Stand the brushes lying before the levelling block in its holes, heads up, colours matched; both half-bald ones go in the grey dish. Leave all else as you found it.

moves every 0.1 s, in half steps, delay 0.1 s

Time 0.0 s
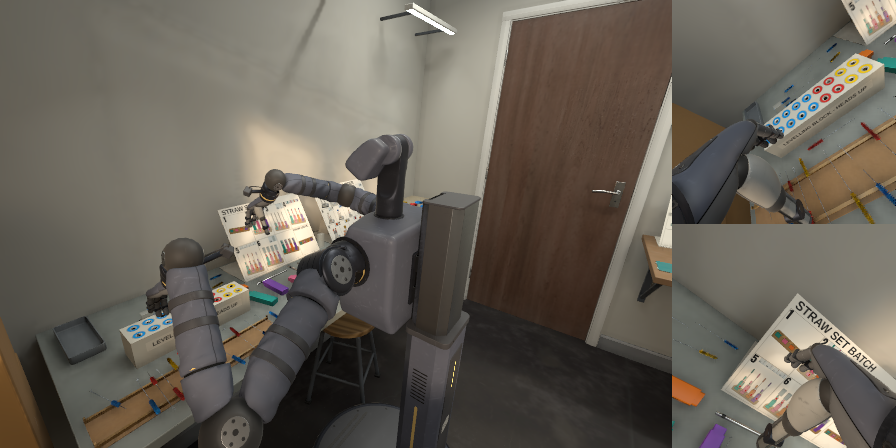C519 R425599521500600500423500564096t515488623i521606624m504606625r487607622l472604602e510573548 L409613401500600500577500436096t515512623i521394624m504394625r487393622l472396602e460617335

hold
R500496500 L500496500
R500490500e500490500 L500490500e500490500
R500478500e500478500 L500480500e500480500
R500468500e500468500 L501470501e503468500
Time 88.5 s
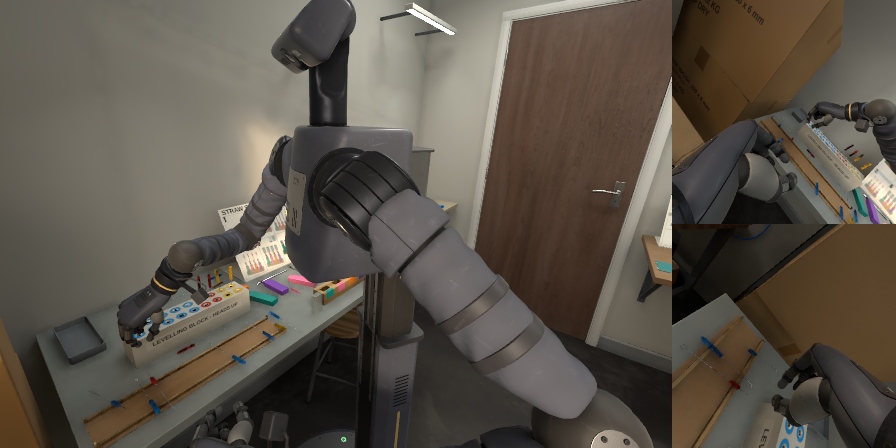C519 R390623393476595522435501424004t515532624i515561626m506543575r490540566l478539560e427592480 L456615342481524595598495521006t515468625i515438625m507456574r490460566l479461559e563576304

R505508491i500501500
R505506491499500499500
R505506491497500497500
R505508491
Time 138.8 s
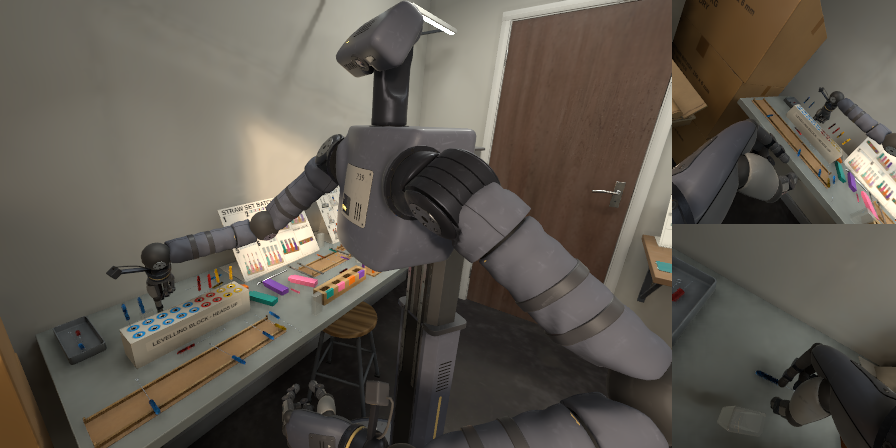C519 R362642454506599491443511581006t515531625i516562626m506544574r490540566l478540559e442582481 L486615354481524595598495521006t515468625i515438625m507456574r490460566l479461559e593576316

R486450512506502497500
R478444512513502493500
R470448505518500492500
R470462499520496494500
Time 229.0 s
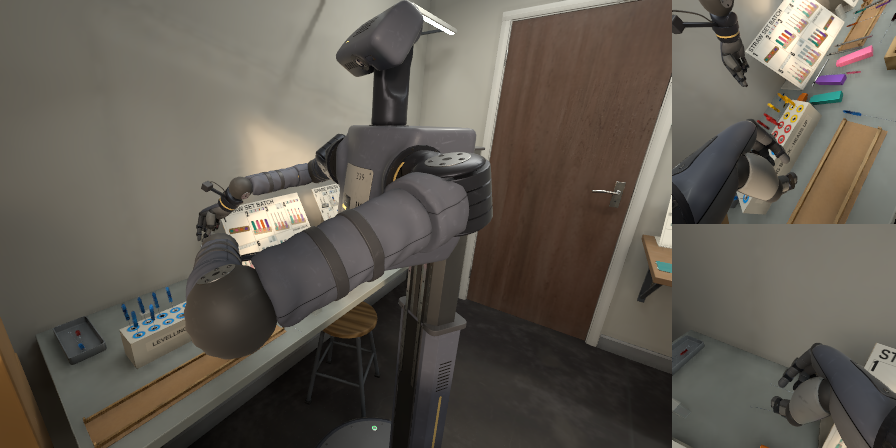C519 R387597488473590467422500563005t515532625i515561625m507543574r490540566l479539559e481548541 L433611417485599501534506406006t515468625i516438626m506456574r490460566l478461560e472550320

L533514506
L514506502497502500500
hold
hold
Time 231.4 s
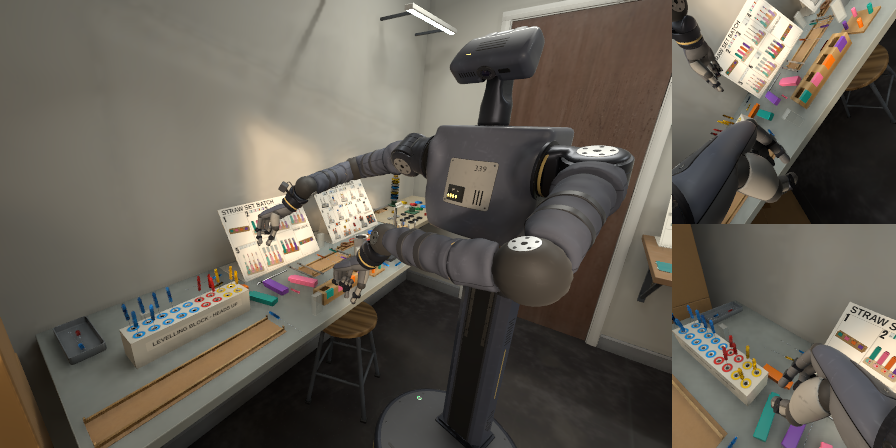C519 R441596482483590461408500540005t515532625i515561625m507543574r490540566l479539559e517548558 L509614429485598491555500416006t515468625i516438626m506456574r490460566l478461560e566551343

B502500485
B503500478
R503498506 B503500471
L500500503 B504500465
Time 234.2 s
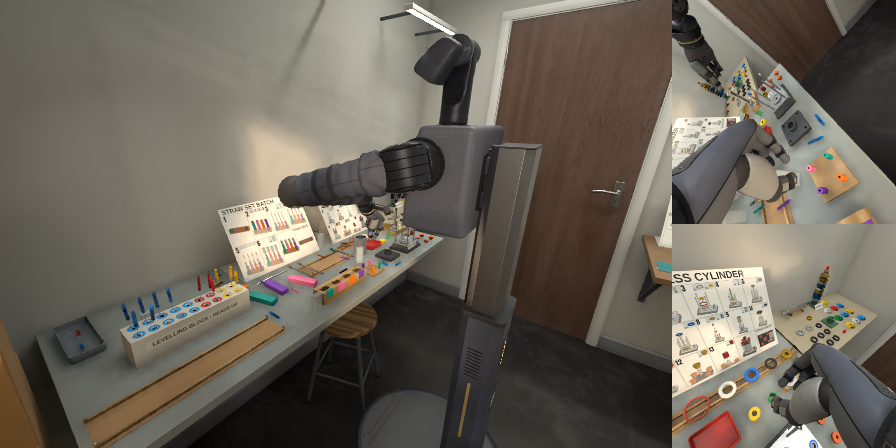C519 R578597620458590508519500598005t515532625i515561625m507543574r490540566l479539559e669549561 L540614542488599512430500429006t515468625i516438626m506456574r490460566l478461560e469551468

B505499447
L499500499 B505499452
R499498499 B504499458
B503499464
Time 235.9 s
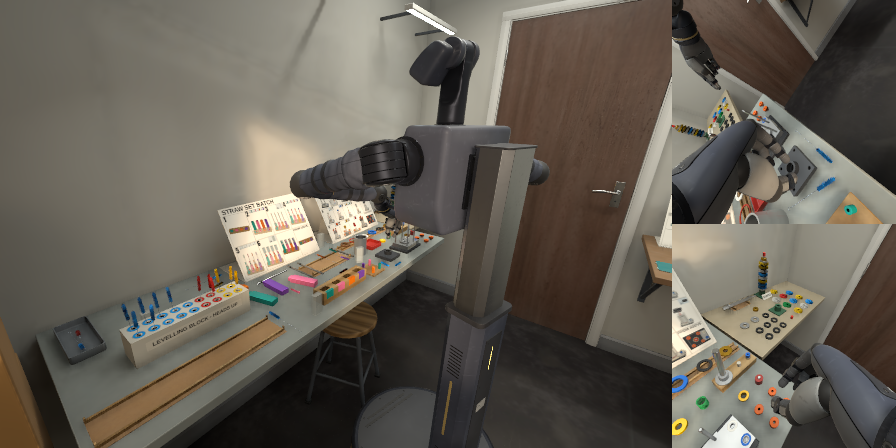C519 R613597620461590518541500591005t515532625i515561625m507543574r490540566l479539559e688548542 L557619552492599513416500446006t515468625i516438626m506456574r490460566l478461560e473554494

L487550499
L496536499497500497500
L501518499
L500506500500500500500
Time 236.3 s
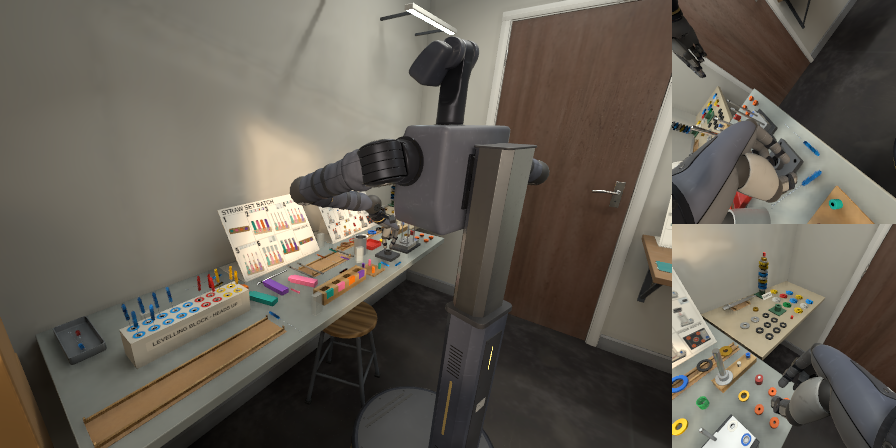C519 R613597620461590517541500591005t515532625i515561625m507543574r490540566l479539559e688548542 L555629552495599509416500446006t515468625i516438626m506456574r490460566l478461560e473557493

L500500500
hold
L500504500
L500528500
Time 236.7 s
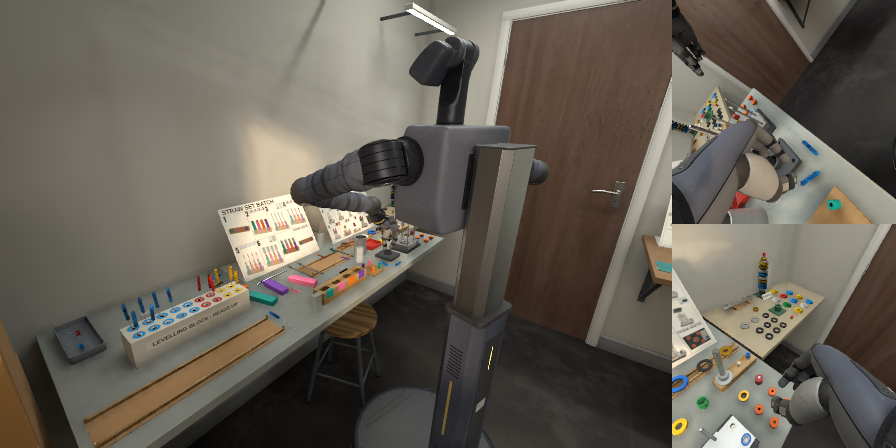C519 R613597620461590517541500591005t515532625i515561625m507543574r490540566l479539559e688548542 L555629552495599509416500447006t515468625i516438626m506456574r490460566l478461560e474558493

L499554499500498500500
L499568499500496500500
L500568500500496500500e520536494
L501556499e517526497
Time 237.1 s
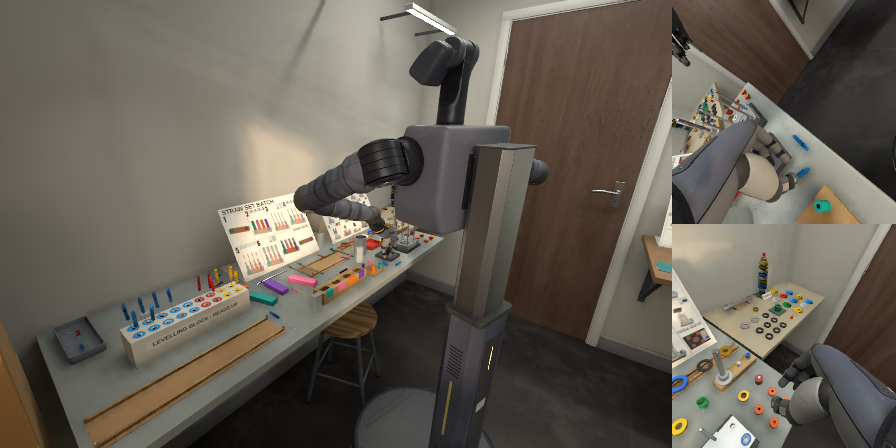C519 R613597620461590518541500591005t515532625i515561625m507543574r490540566l479539559e688548542 L555642552494599508417500445006t515468625i516438626m506456574r490460566l478461560e477565492

L501542499e513520498
L500528500
L499516499
L499508499
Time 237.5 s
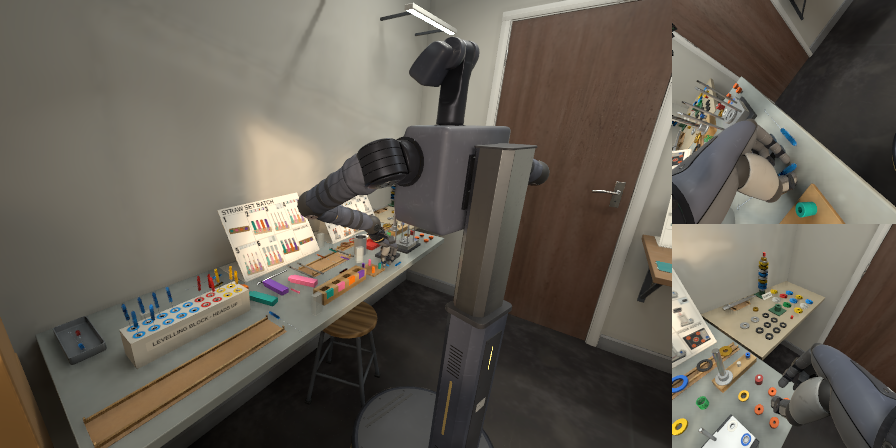C519 R613597620461590518541500591005t515532625i515561625m507543574r490540566l479539559e688548542 L555648552494599509417500445006t515468625i516439625m506456574r490460566l478461560e479568492

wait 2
Li500499500
Lt500495500i500504500
L499504499
L499502499t500494500i500505500
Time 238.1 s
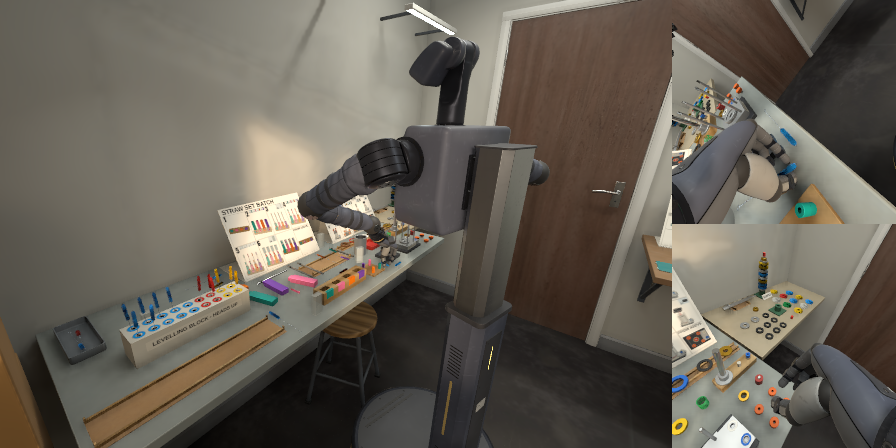C519 R613597620461590518541500591005t515532625i515561625m507543574r490540566l479539559e688548542 L556648552495599509417500445002t515465625i515440626m506456574r490460566l478461560e479568492

Lt500497499r500500499
Lt500497499i500504499m500500499r500499498l500500499
Li501504499m500500498l500499498
Lr500500498
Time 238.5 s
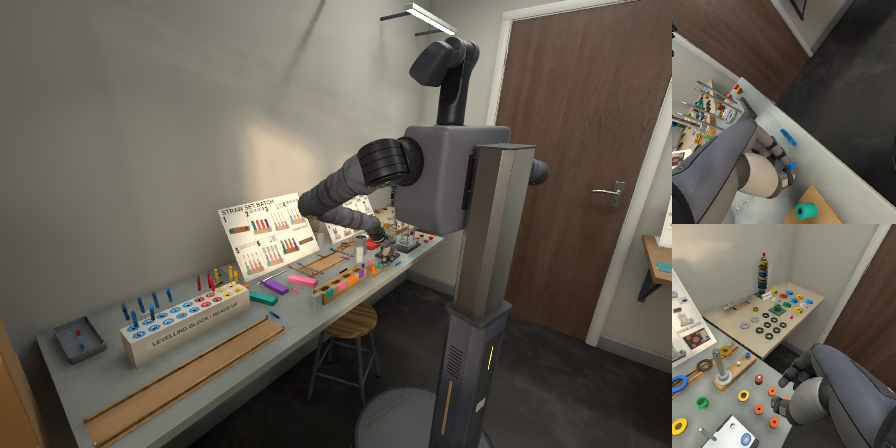C519 R613597620461590518541500591005t515532625i515561625m507543574r490540566l479539559e688548542 L556648552495599509417500445000t515463624i516442626m506456573r490459565l478461559e479568492

hold
Lr500500499l501500499
Lm500500499
hold
L499498499
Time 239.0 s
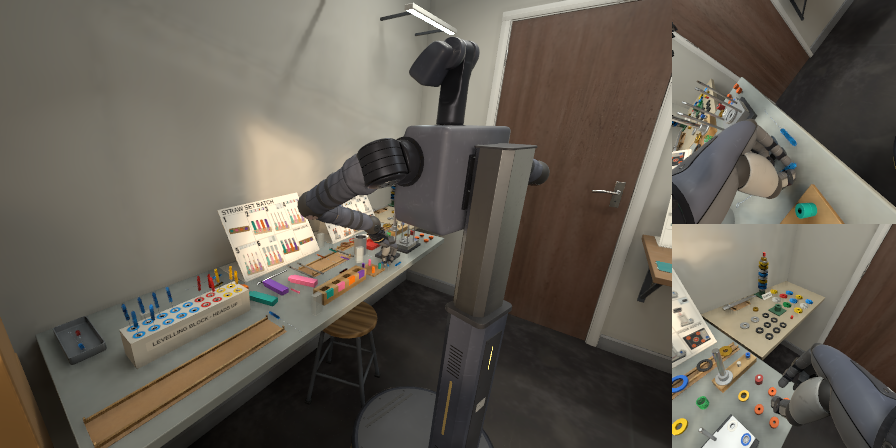C519 R613597620461590518541500591005t515532625i515561625m507543574r490540566l479539559e688548542 L556648552495599509417500445000t515463624i516442626m506456572r490460564l479460557e479568491

L499492499
L497482500
L497474500
L500466500
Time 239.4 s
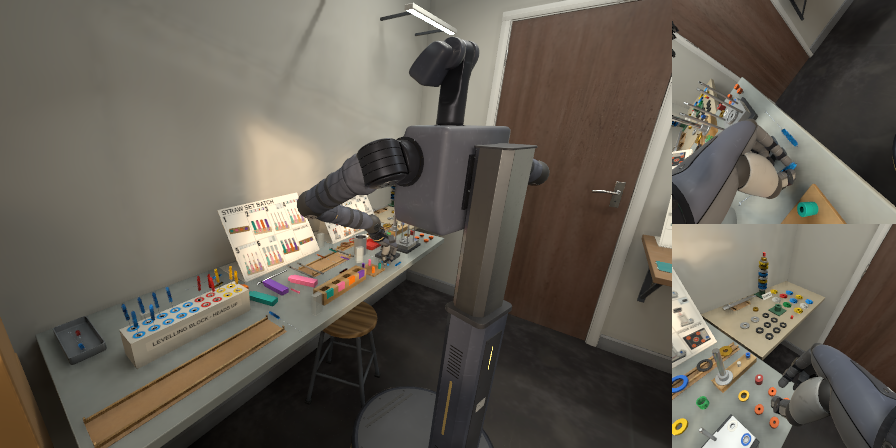C519 R613597620461590517541500591005t515532625i515561625m507543574r490540566l479539559e688548542 L555646552494599509417500445000t515463624i516443626m506456571r490459563l479460557e478567491

L500464500
L500476500
L500492500
hold
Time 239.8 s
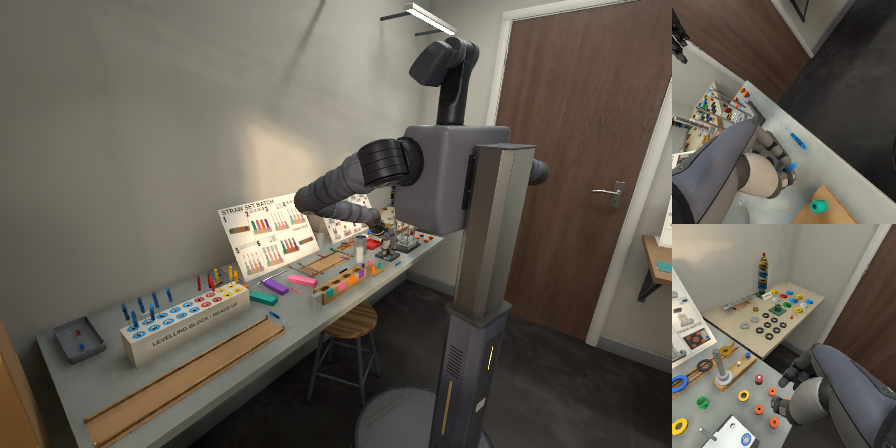C519 R613597620461590518541500591005t515532625i515561625m507543574r490540566l479539559e688548542 L555640552494599509417500445000t515463624i516443626m506456571r490459563l479460557e476564492

hold
L501472490503498497500
L502446480505496494500
L493430466517488485500
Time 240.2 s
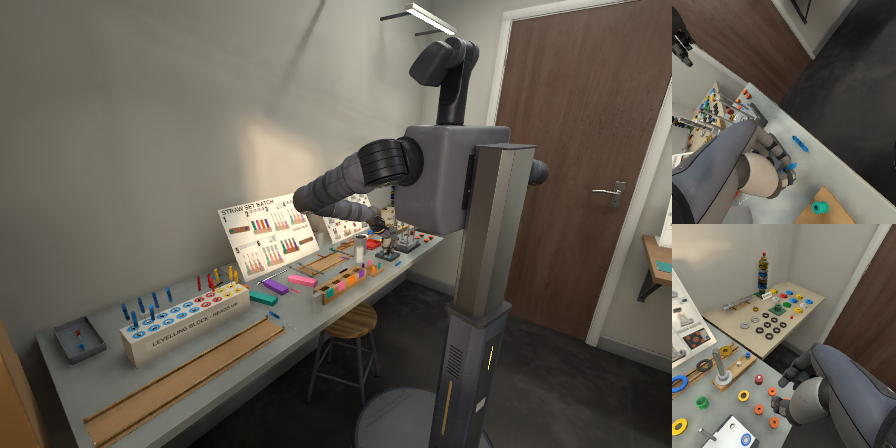C519 R613597620461590517541500591005t515532625i515561625m507543574r490540566l479539559e688548542 L556635550496599510418503443000t515463624i516443626m506456571r490459563l479460557e474563490

L485430452526480475500
L473436444530476468500
L463444446532476464500
L455452449533474462500
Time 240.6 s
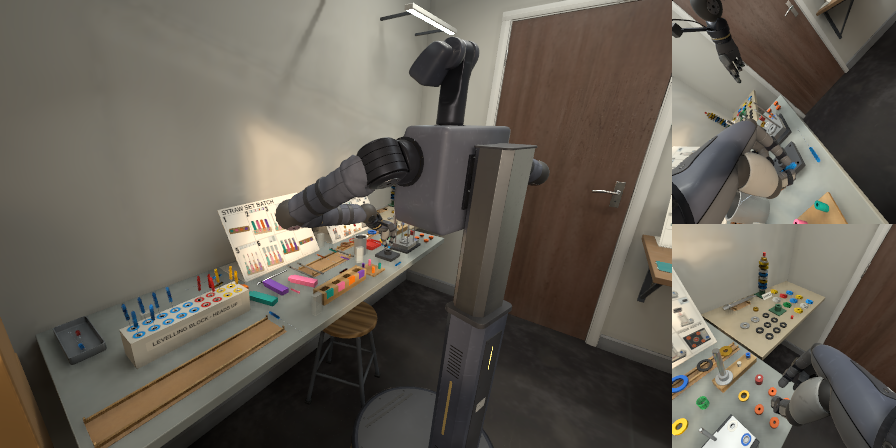C519 R613597620461590517541500591005t515532625i515561625m507543574r490540566l479539559e688548542 L551620540514594531431532435000t515463624i516443626m506456571r490459563l479460557e463573463

L451460450532474464500
L446466452530474462500
L442470453529476461500
L438476455526476464500
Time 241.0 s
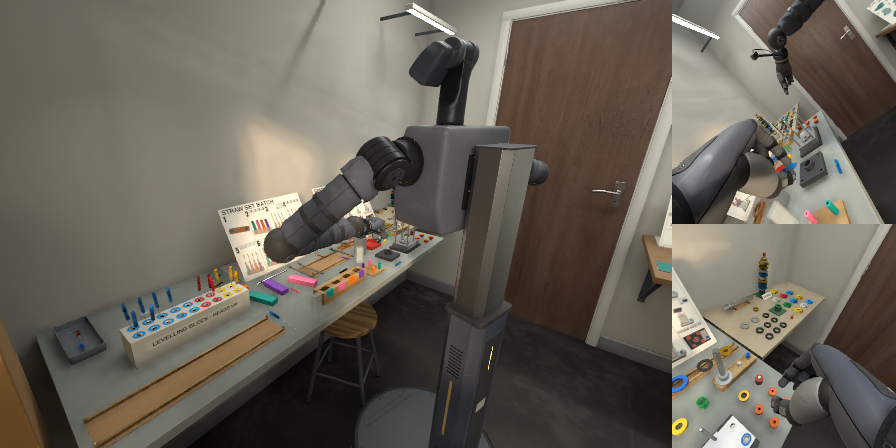C519 R613597620461590517541500591005t515532625i515561625m507543574r490540566l479539559e688548542 L540611531530578555457562435000t515463624i516443626m506456571r490459563l479460557e466582427

L437478456525476465500
L432480458526476464500
L427482458526476461500
L418484456526474458500
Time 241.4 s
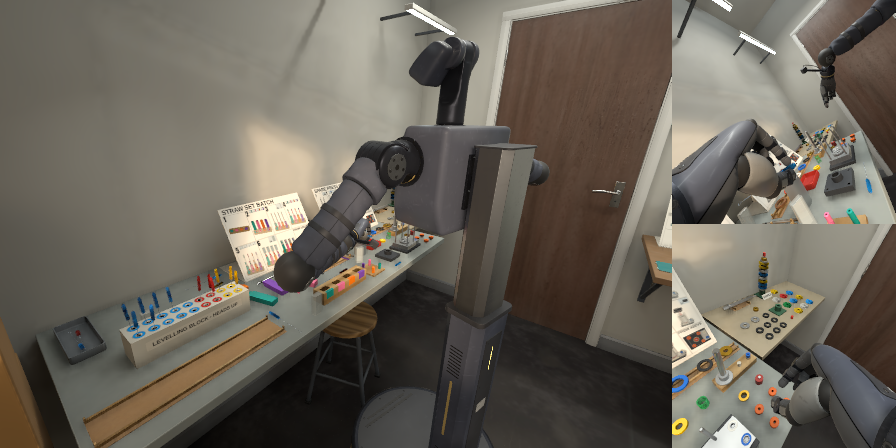C519 R613597620461590517541500591005t515532625i515561625m507543574r490540566l479539559e688548542 L526605523538557573487581443000t515463624i516443626m506456571r490459563l479460557e480585401

L411484454524474457500
L404484453523472456500
L400484455524472454500
L397486455524472454500
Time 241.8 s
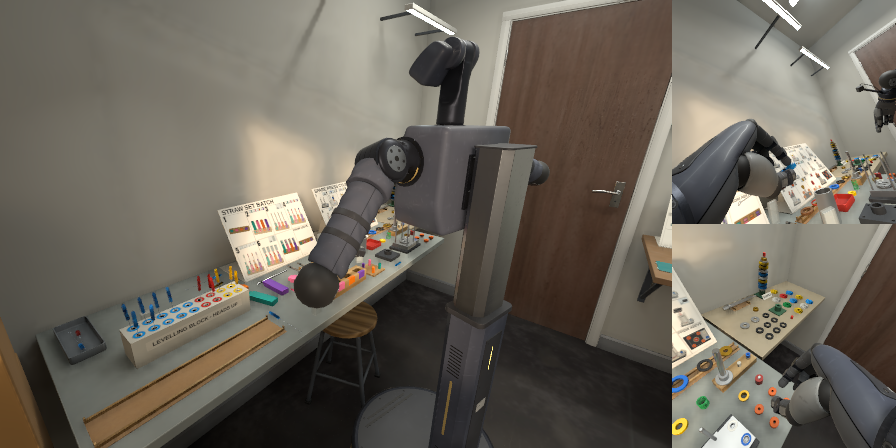C519 R613597620461590517541500591005t515532625i515561625m507543574r490540566l479539559e688548542 L506600514537531588524588459000t515463624i516443626m506456571r490459563l479460557e492583388

L396488456521474454500
L394490458519474454500
L391490458516474454500
L390490456516474454500
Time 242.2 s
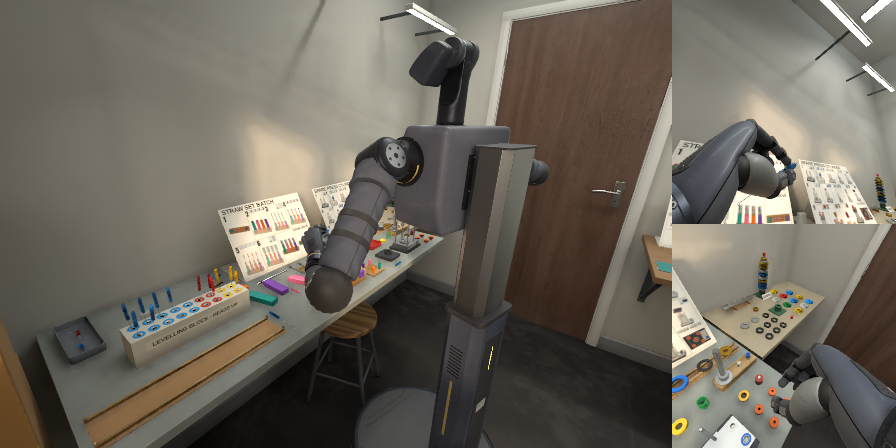C519 R613597620461590517541500591005t515532625i515561625m507543574r490540566l479539559e688548542 L484596505527508596557579478000t515463624i516443626m506456571r490459563l479460557e497583384

L388492455514476456500
L387494456513476457500
L387492456512474459500
L387494456509474459500
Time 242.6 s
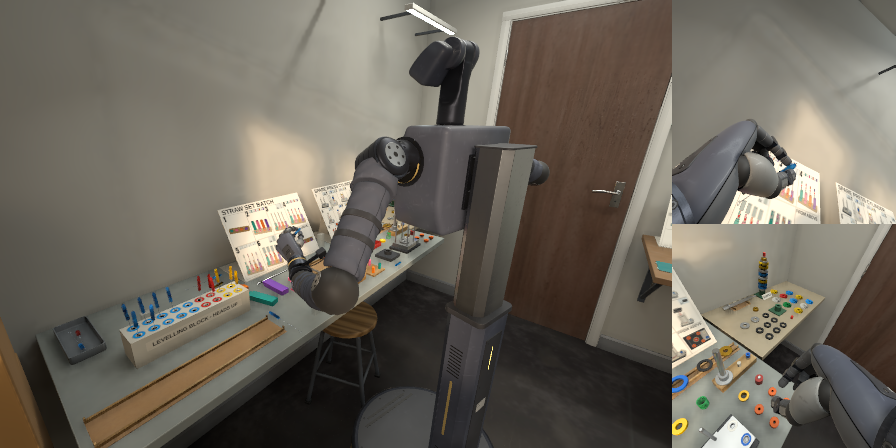C519 R613597620461590518541500591005t515532625i515561625m507543574r490540566l479539559e688548542 L460593496511492599581558496000t515463624i516443626m506456571r490459563l479460557e500582382

L387496456506474459500
L386496455506474459500
L387496454505474460500
L387496454503474462500
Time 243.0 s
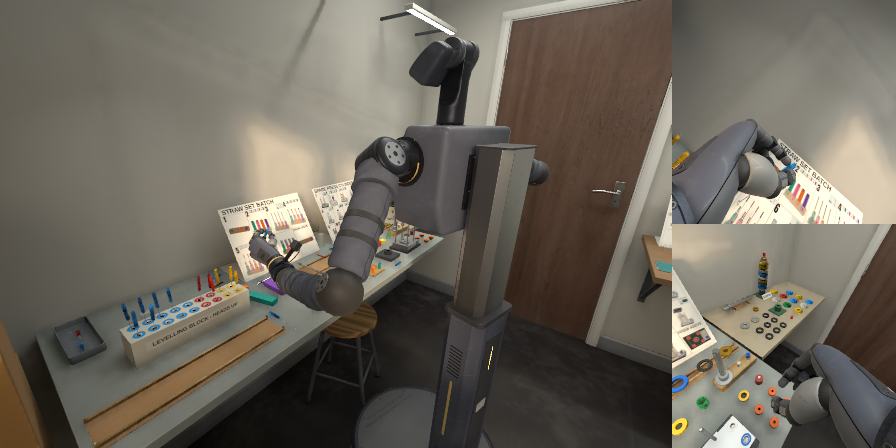C519 R613597620461590518541500591005t515532625i515561625m507543574r490540566l479539559e688548542 L435591487491488599594533513000t515463624i516443626m506456571r490459563l479460557e502582381

L390498454500472465500
L394498452499472466500
L403498455496472469500
L425496462497478477500e584608632
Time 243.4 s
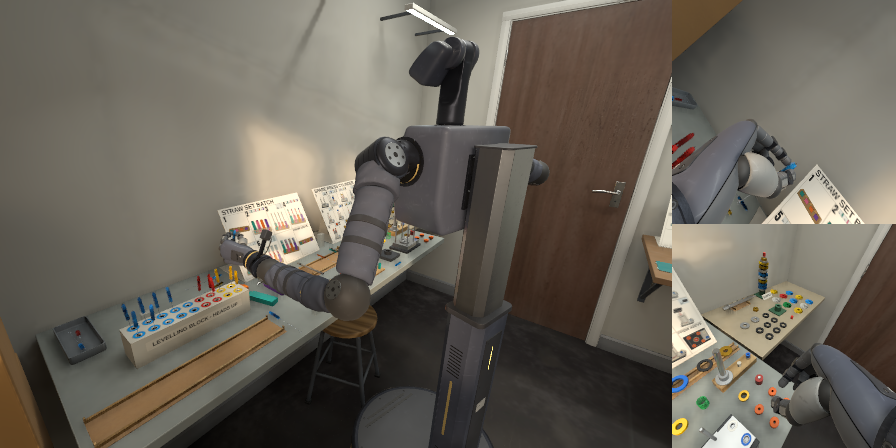C519 R613597620461590518541500591005t515532625i515561625m507543574r490540566l479539559e688548542 L412590478470493595595510531000t515463624i516443626m506456571r490459563l479460557e509591389

L450500472498484484500
L460508476497486486500
L454510473497482483500
L440504462494476480500
